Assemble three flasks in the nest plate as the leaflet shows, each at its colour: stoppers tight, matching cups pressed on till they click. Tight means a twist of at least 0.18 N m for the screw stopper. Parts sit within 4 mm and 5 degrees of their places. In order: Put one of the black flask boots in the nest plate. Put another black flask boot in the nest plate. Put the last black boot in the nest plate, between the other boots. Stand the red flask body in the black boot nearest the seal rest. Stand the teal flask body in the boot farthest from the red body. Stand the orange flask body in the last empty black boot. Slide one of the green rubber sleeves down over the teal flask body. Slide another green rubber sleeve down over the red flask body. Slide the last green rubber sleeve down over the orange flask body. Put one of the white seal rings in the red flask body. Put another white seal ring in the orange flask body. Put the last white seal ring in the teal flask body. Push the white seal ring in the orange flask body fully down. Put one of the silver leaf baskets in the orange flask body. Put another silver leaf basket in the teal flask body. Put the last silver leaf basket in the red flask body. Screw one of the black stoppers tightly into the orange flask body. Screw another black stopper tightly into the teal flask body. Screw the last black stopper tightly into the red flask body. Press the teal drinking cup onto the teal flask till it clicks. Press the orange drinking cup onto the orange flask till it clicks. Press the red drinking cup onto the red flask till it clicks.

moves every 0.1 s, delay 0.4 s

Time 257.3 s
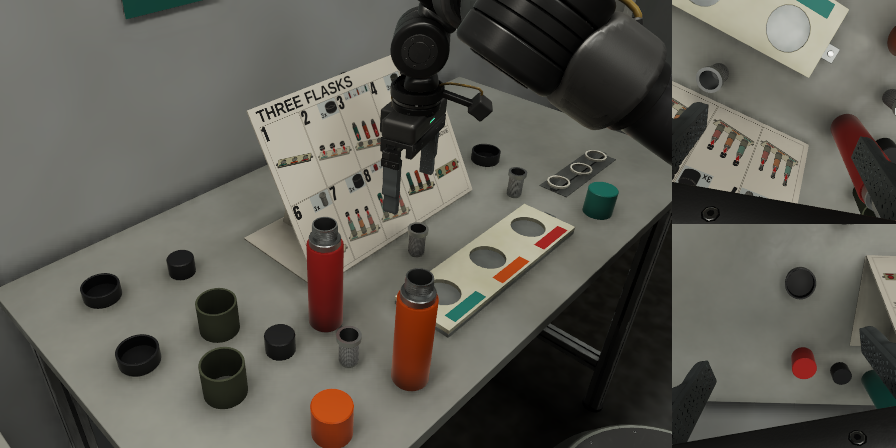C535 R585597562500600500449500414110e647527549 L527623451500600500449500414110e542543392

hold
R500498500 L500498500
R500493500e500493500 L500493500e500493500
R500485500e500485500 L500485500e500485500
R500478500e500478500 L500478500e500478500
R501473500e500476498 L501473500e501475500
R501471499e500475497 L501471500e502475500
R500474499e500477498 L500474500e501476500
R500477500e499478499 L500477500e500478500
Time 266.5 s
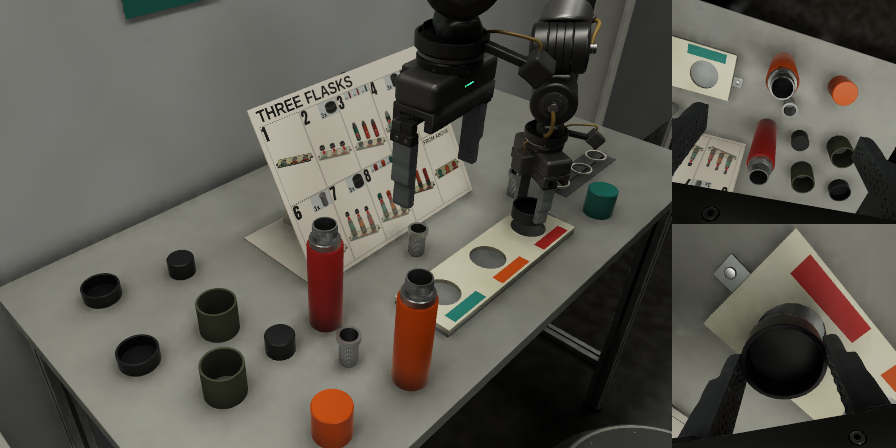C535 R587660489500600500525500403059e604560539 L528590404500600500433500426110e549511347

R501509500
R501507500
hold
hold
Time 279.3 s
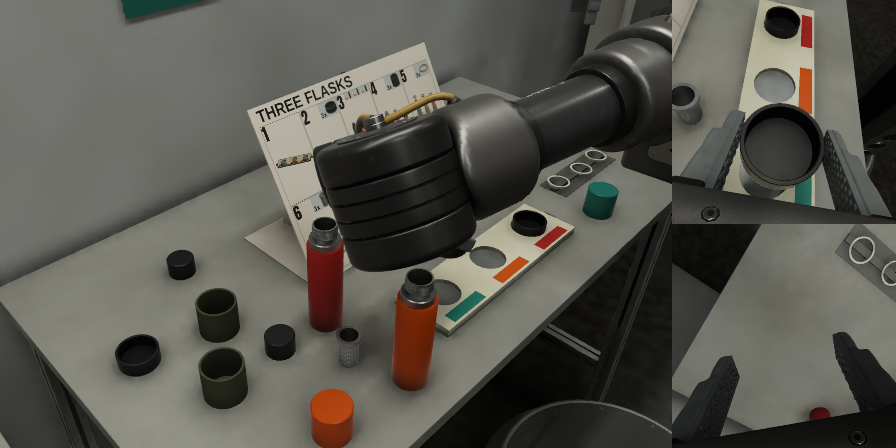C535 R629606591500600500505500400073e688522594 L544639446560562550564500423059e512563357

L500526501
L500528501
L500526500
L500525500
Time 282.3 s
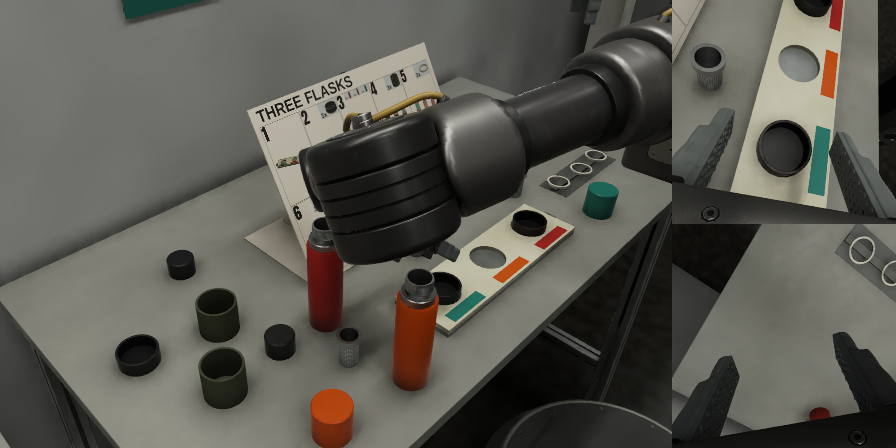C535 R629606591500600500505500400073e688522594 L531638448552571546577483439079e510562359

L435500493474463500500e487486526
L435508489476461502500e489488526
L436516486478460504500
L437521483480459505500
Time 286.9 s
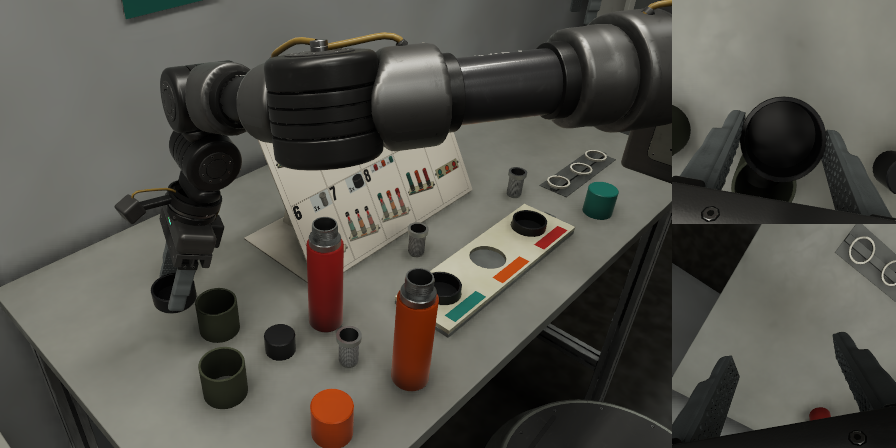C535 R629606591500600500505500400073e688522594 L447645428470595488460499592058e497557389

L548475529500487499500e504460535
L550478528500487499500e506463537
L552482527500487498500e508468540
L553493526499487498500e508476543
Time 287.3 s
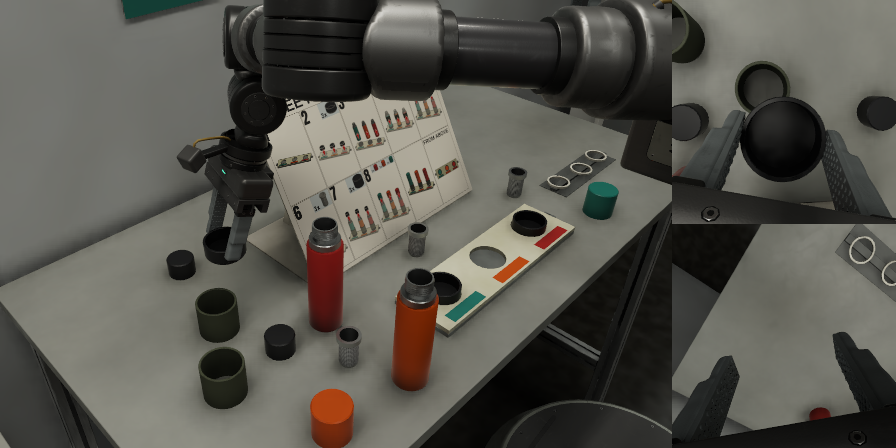C535 R629606591500600500505500400073e688522594 L467634442474595484444499583058e497543400

L555505524499486499500e508486546
L555515523499487499500e506499547
L555521521499487499500e505509546
L555523519499487499500e506514547
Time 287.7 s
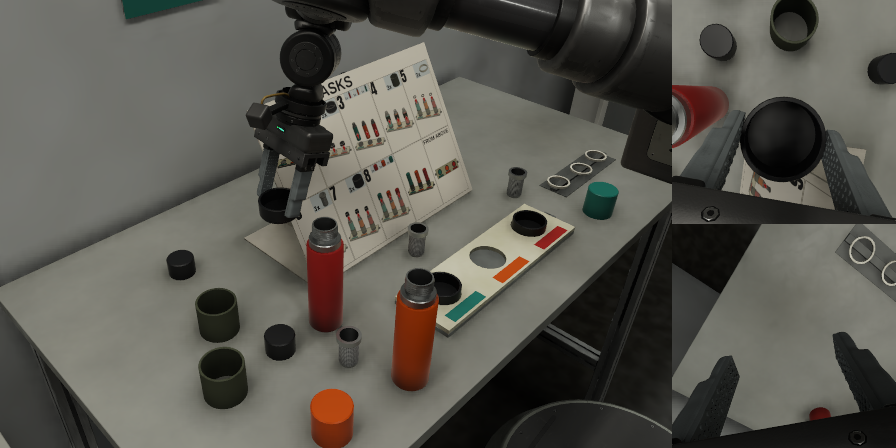C535 R629606591500600500505500400073e688522594 L484627452477595480432499573058e499530415

L555523517499487500500
L555522515500488500500
L557522514499488500500
L556522512499488500500
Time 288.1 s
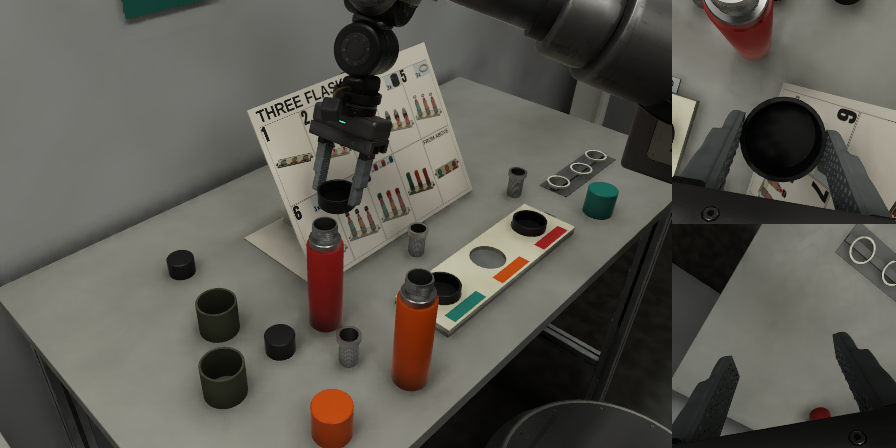C535 R629606591500600500505500400073e688522594 L506633460482595475420500560058e502532435

L557523511499488500500e519524546
L555525510499488500500e520525543
L552527508499489500500
L544527505499491500500
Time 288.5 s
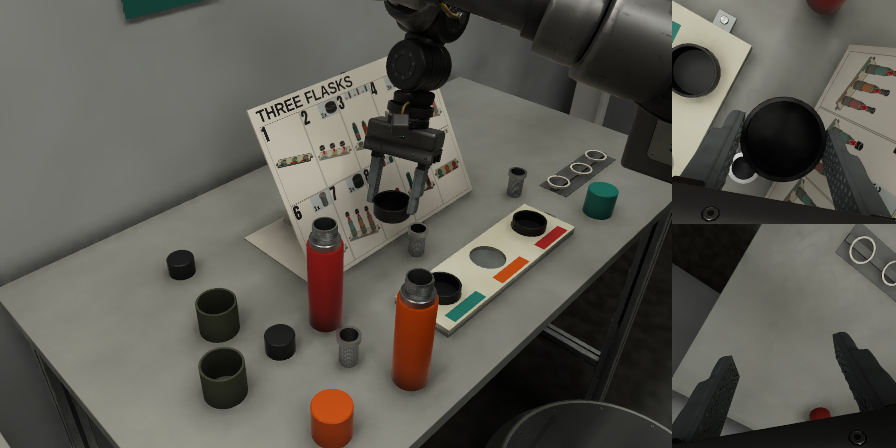C535 R629606591500600500505500400073e688522594 L531643467486595471410500543058e507541453

L533525503499493500500
L517515502
L506506501
hold
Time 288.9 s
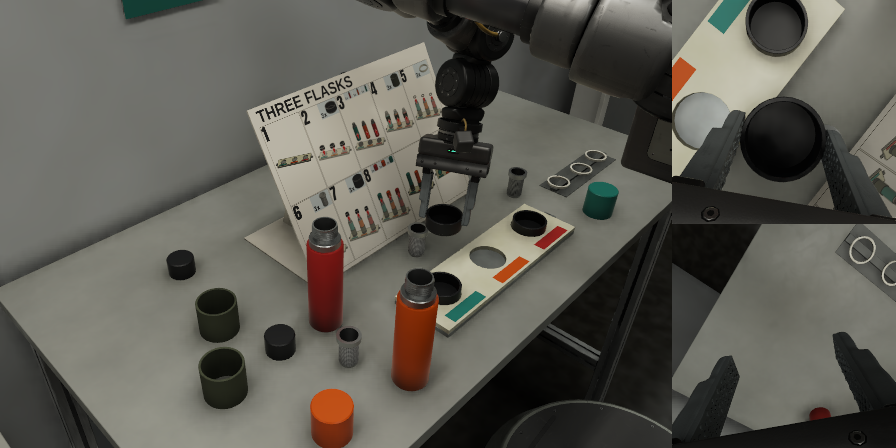C535 R629606591500600500505500400073e688522594 L551654470490594468405500530058e516553469

hold
hold
L509502494
L518504489
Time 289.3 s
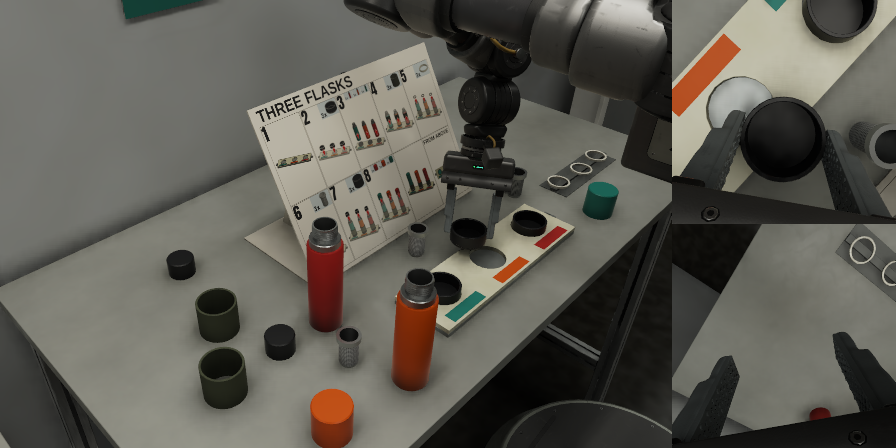C535 R629606591500600500505500400073e688522594 L556658471491594467404500526058e518557472

L521505488
L516505492
L511507494
L505508496
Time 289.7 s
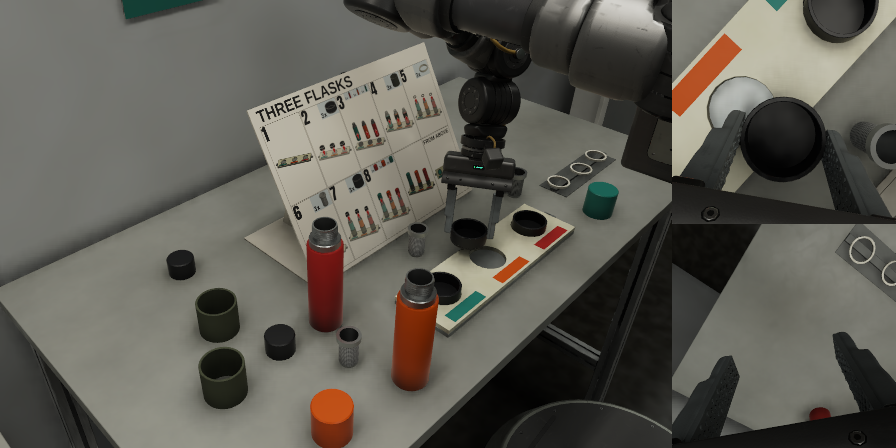C535 R629606591500600500505500400073e688522594 L559658469491594467404500526058e519559474

L502507498
L501507499
L500509500
L500510500
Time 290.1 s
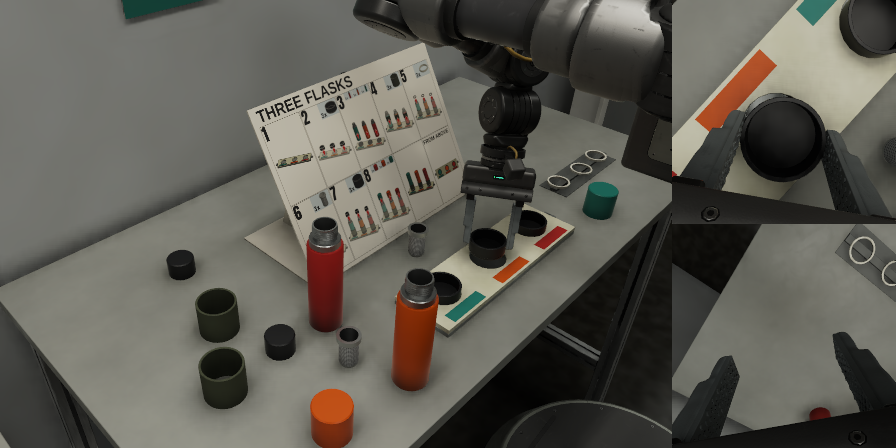C535 R629606591500600500505500400073e688522594 L564661466491594467404500527058e521563476

hold
hold
hold
L500500500500500500515
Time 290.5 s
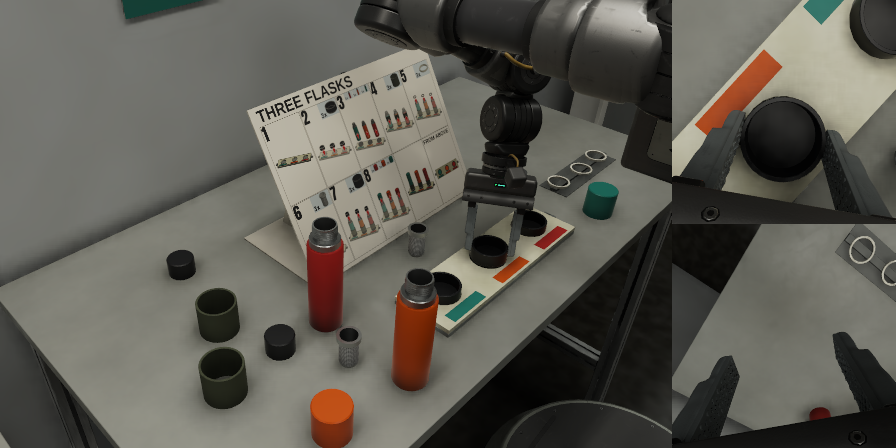C535 R629606591500600500505500400073e688522594 L564664466491594467404500526058e522566476

hold
hold
hold
hold
hold
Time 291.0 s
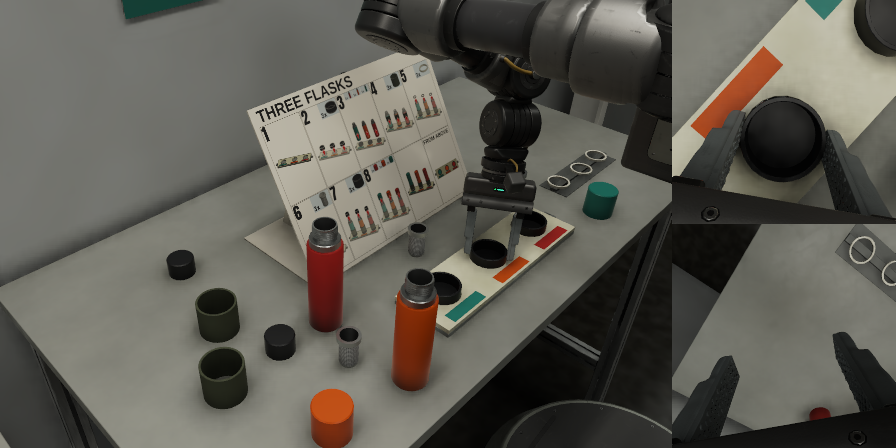C535 R629606591500600500505500400073e688522594 L564665466491594467404500527063e522567476

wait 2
L495486500500501500500
Re500501500 L489471500500502500500e493469495
L475463501501506500500
L463466501501509500500
L452470499501512500500e480456470
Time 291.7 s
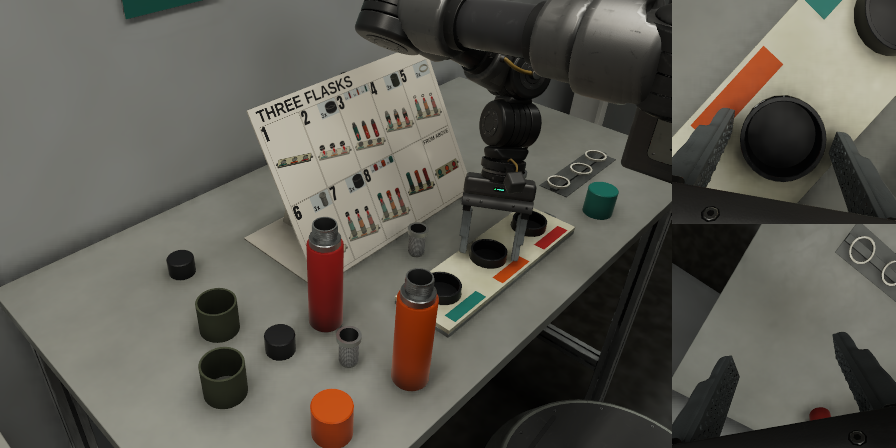C535 R629606591500600500505500400073e688522594 L564664466491594467404500527073e522565476

L448474496501513499500e482455466
L447475492501514499500e482460461
L448475489501514500500e481467456
L451474484500515500500
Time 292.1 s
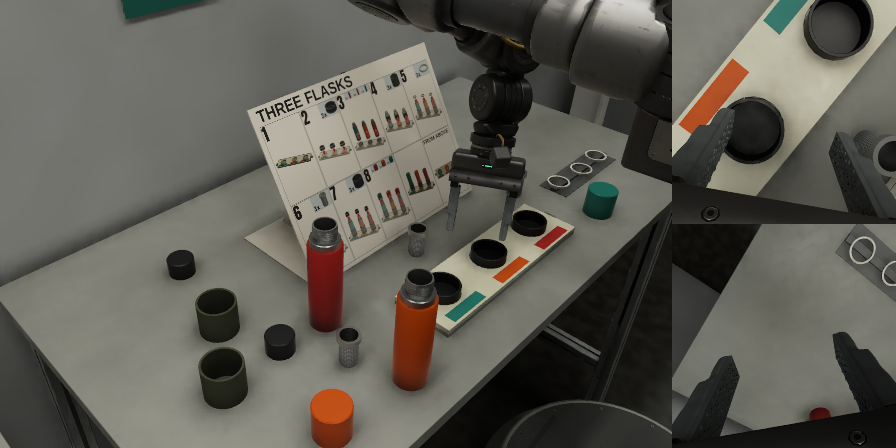C535 R629606591500600500505500400073e688522594 L553651467488594469406500535073e515548468

L452474480500515501500
L453474476500515501500
L456475472500514501500
L459475468500514501500e492480441
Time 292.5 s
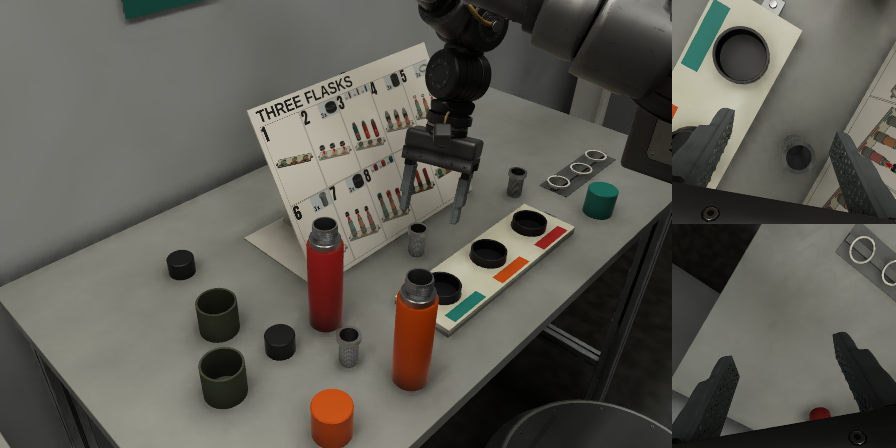C535 R629606591500600500505500400073e688522594 L532641463483595473415500553073e508534451

L461474465499514501500
L464475462499514501500
L468477461499514501500
L473480464499512501500
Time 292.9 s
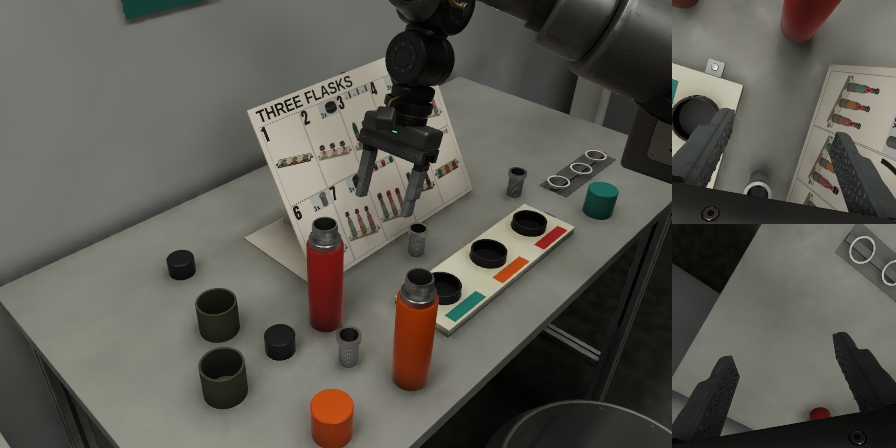C535 R629606591500600500505500400073e688522594 L514631453478595477427500569073e503526428

L480484471499509501500
L489491483
hold
hold
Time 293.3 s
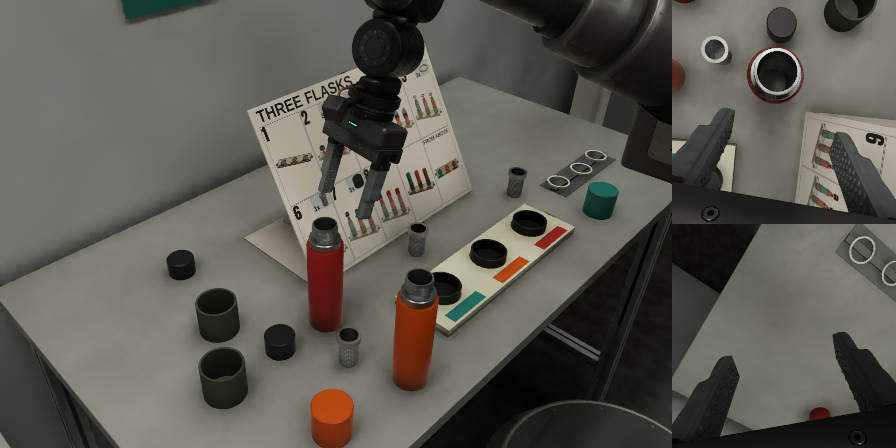C535 R629606591500600500505500400073e688522594 L499620437473594482444500583073e503522401

hold
hold
L499511500500501501500e498503507
L499522500
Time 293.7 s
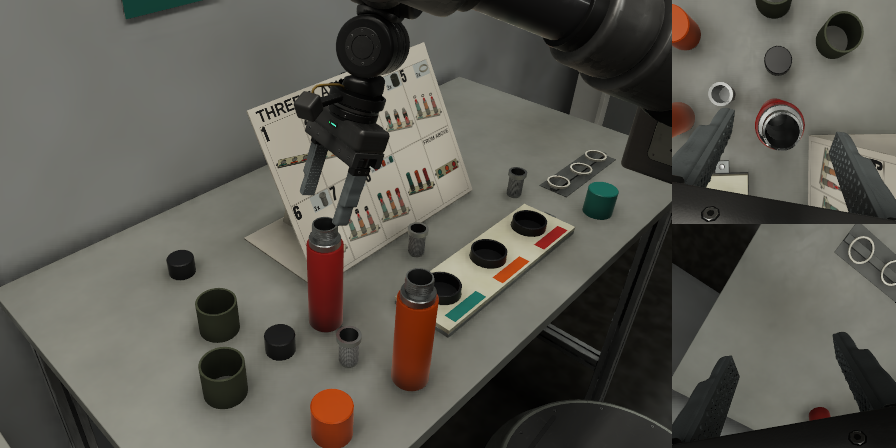C535 R629606591500600500505500400073e688522594 L496618432471594482447500585073e504523395

L500531501
L500534501
L500535500
L500533499
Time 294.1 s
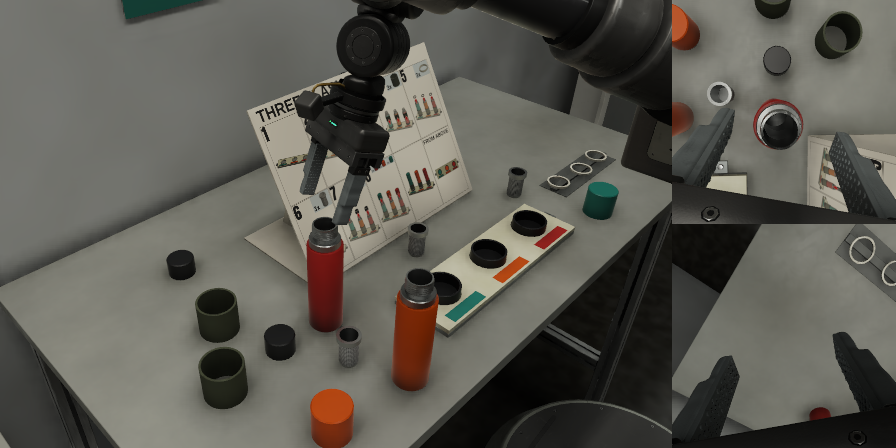C535 R629606591500600500505500400073e688522594 L496622432470594482448499585073e503524397

L501527500500500500500
L501520500
L500510501
hold
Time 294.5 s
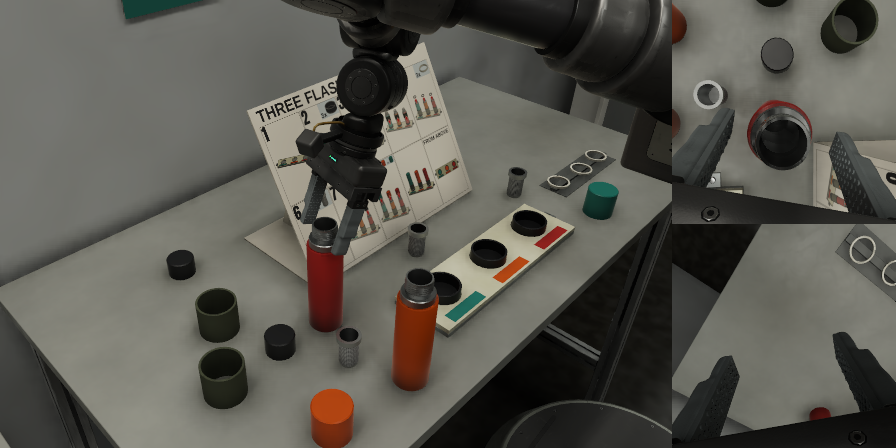C535 R629606591500600500505500400073e688522594 L496636433471594482448500585073e499534401

hold
L501499499500500500471
hold
L500500500
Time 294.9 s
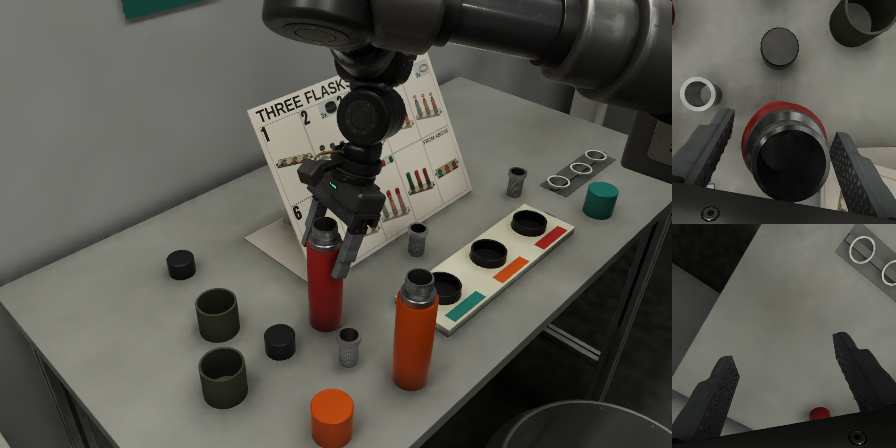C535 R629606591500600500505500400073e688522594 L496641433471594482448500585073e498538403

hold
hold
hold
hold
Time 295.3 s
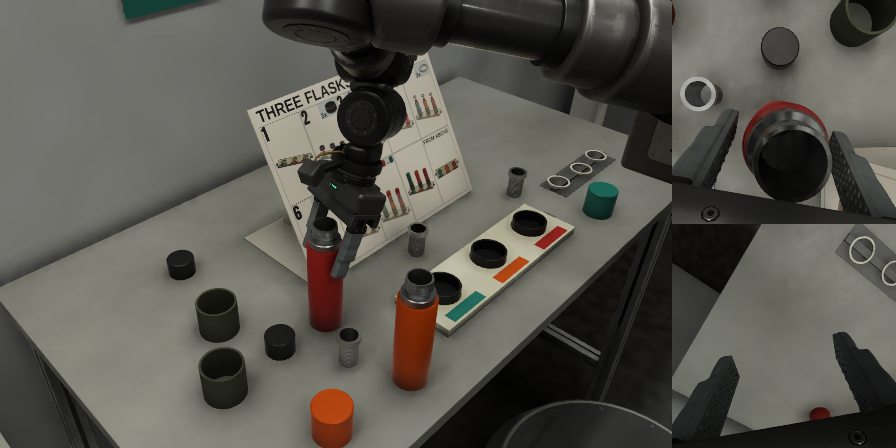C535 R629606591500600500505500400073e688522594 L496641433471594482448500585053e498538403

L500500500500500500490
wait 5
L505489509500498500500e502488511
L511478520501496500500e505478523
L520472534501493500500
L527475542500490499500
L532479547500489499500
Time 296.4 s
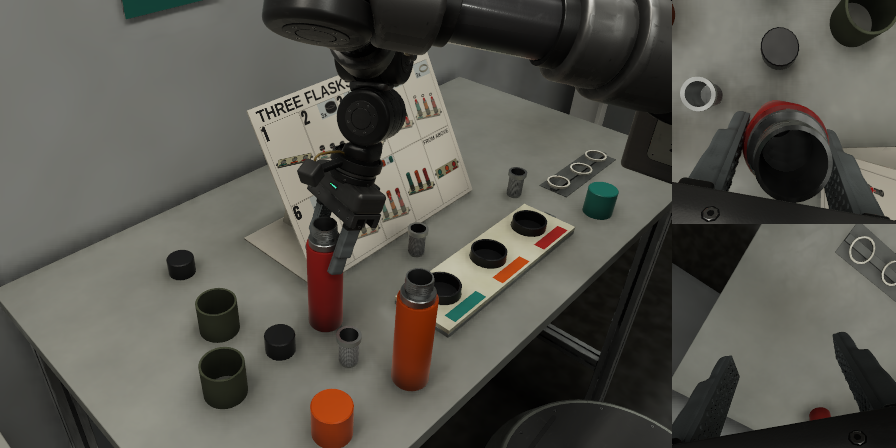C535 R629605591500600500505500400073e688522594 L497639435471594482446500584052e498536404

L534483546500489499500
L536485543501489499500e518484553
L538485541501488499500e521485551
L541487540501488500500e523488549
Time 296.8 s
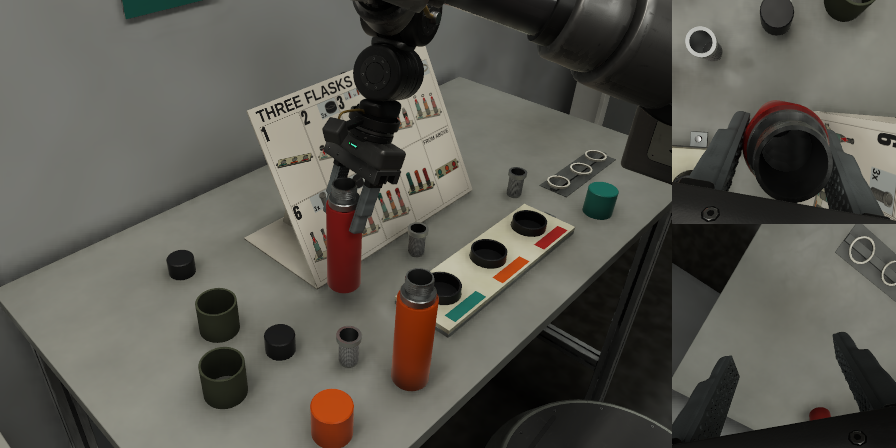C535 R629606591500600500505500400073e688522594 L508629451474594479436500576052e501527422

L544491539500487500500e524493549
L547495537500487499500e525498547
L548497535500488499500e526501545
L550500531500488499500e528502543
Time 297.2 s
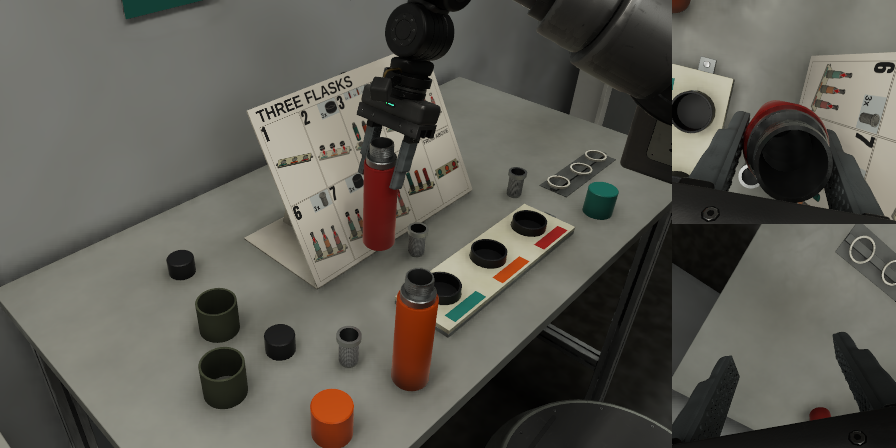C535 R629606591500600500505500400073e688522594 L523624467478594476424499565052e509521443

L551502528500488500500e536496543
L554504525500488500500e537498541
L555505523499488500500e534505538
L556506520499488500500e530512534
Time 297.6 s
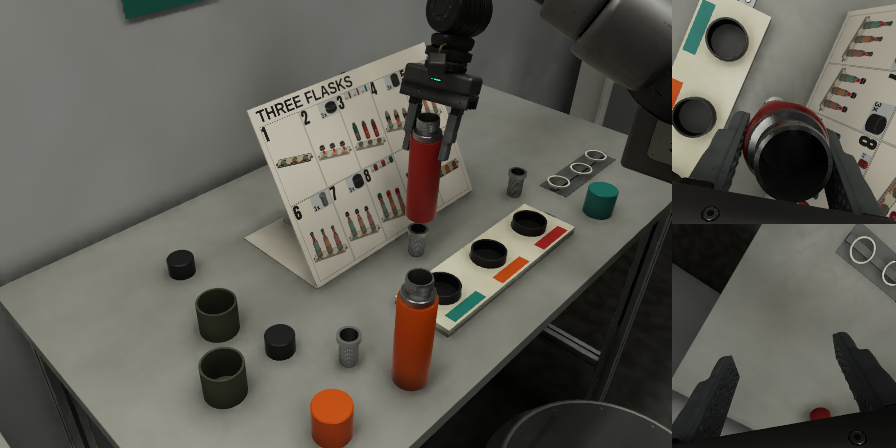C535 R629606591500600500505500400073e688522594 L540623480483594472415500553052e520521462

L554507517499489500500e530513532
L548507512500490500500e527512526
L538505509500492500500
L523503504
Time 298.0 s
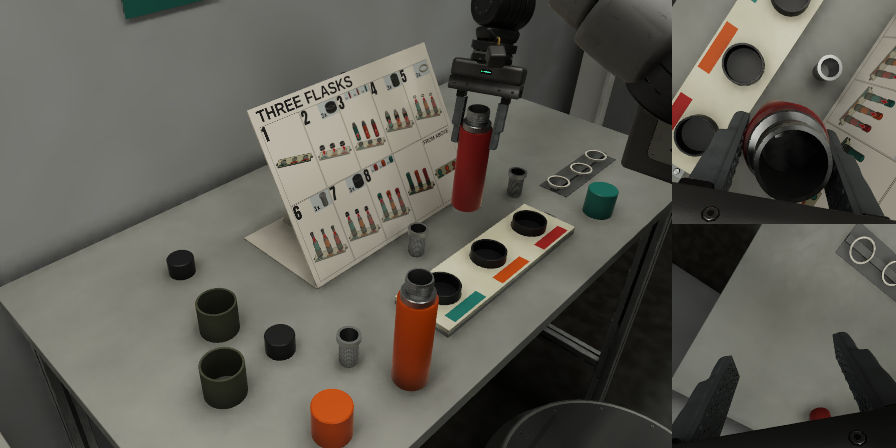C535 R629606591500600500505500400073e688522594 L562625489487594468407500537052e534522478

hold
L501500500
hold
L500499500
